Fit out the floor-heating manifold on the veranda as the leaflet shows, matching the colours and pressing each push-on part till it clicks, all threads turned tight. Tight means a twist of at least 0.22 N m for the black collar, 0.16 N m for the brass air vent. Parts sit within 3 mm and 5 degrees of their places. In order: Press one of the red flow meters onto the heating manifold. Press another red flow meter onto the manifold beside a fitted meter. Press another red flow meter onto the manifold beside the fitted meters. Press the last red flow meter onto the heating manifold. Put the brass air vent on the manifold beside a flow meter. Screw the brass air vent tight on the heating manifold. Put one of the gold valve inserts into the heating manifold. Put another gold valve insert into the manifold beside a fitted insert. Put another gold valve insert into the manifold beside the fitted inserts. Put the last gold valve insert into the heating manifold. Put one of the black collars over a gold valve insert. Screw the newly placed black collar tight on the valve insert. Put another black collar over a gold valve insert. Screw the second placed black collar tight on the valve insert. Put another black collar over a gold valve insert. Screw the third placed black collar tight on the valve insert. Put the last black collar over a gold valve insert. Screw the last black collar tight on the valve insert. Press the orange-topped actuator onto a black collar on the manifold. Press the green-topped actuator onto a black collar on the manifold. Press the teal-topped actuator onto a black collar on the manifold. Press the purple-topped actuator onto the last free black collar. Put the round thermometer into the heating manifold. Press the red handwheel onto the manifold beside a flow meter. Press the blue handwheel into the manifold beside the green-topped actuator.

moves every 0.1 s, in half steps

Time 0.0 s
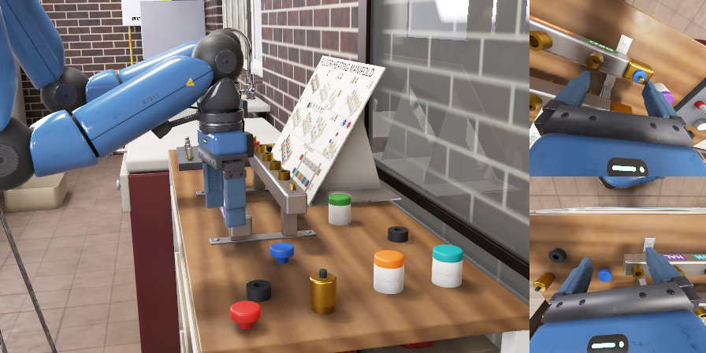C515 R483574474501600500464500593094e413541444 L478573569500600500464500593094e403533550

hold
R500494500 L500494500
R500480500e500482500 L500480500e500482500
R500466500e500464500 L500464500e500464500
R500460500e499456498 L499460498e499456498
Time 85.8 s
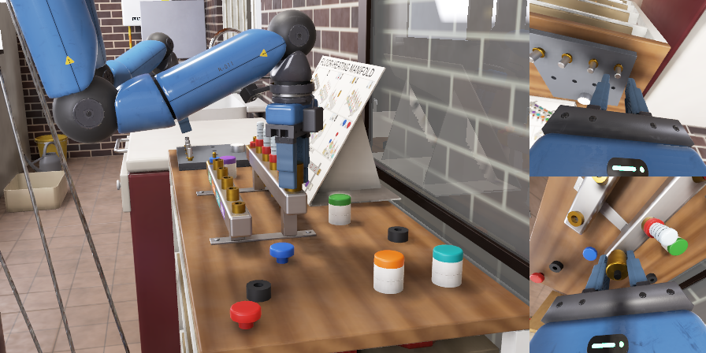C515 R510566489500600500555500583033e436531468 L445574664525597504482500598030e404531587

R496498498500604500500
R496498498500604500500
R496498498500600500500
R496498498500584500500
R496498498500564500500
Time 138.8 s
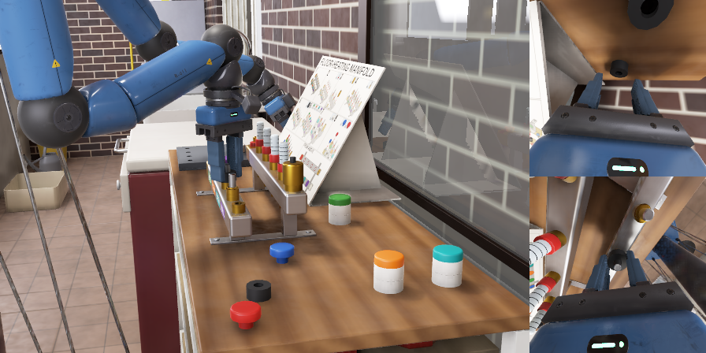C515 R481571521500600500431500427033e423532469 L524582661557582490517500599052e437512611

R499500496499580498500
R499500496500552500500
R499500496500538500500
R499500496499536498500
R499500496500536500500
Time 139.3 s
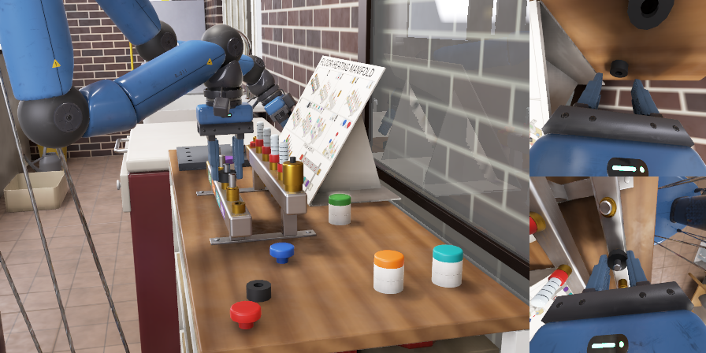C515 R481571521500600500401500483033e423532469 L524582661557582490517500599052e437512611

R499500496500542500500
R498500494498568501500
R498500494498594501500
R496500495498606501500
R496500495498610501500
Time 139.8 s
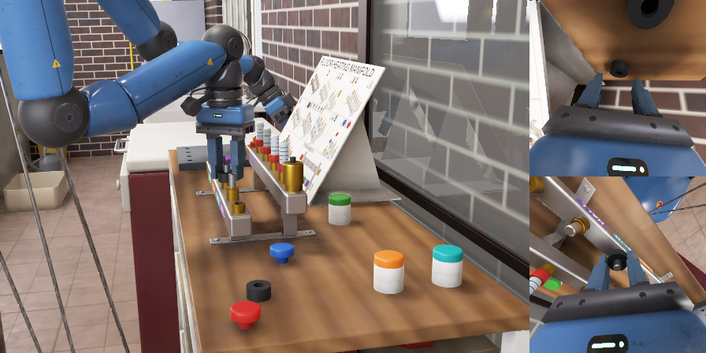C515 R481571521500600500414500551033e424532469 L524582661557582490517500599052e437512611

R496500495498610501500
R496500495498610501500
R495500496500610500500
R495500496500610500500
R495500496500610503500
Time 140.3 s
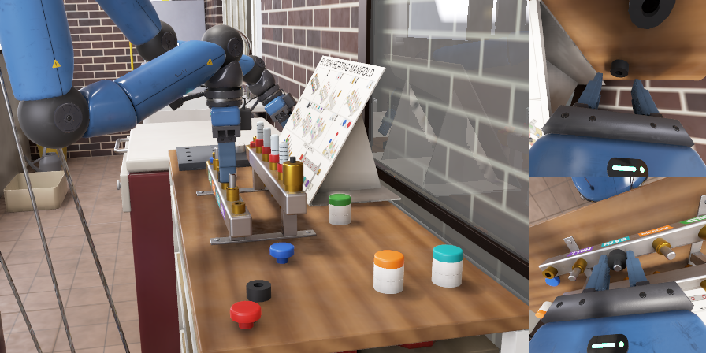C515 R481571520501600500501500600033e423532468 L524582661557582490517500599052e437512611

R496500498501610502500
R494500499500610500500
R494500499501610502500
R494500499501610502500
R496500501500610500500
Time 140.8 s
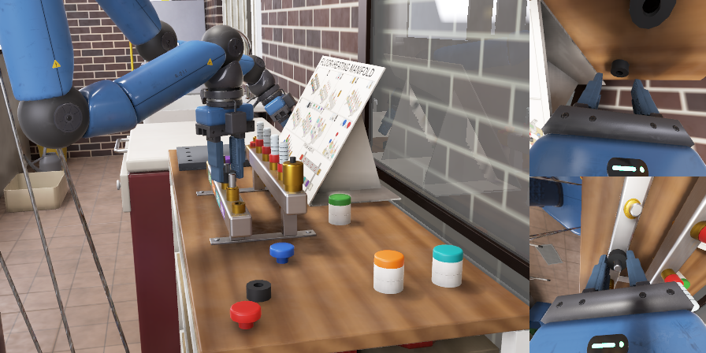C515 R481571520500600500587500549033e423532469 L524582661557582490517500599052e437512611

R496500501500608500500
R497500500500608500500
R498500501500610500500
R498500501502604499512
R498500501502568499500
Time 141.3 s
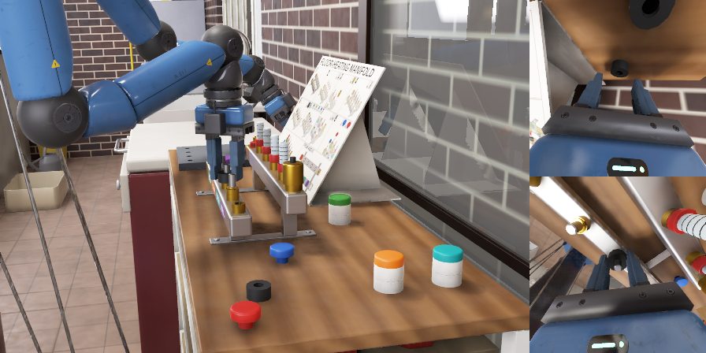C515 R481571520500600500588500452033e423532468 L524582661557582490517500599052e437512611

R498500501500520500500
R498500501500460500500
R500498500500414500500
R500498500500394500500
R500500500500390500500
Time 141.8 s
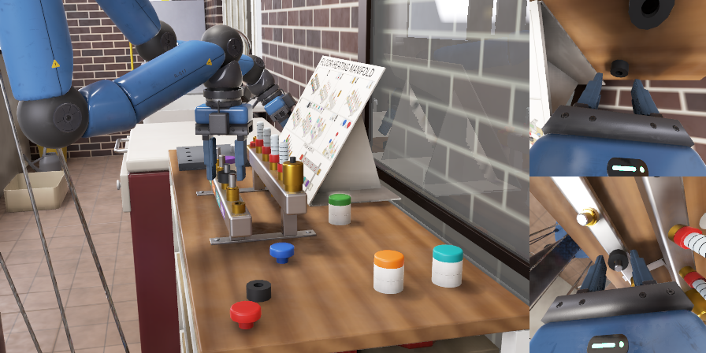C515 R481571520500600500598500482045e423532469 L524582661557582490517500599052e437512611

R500500500500390500500
R499500498500390500500
R500500500500388500500
R500500500500390500500
R500498500500390500500
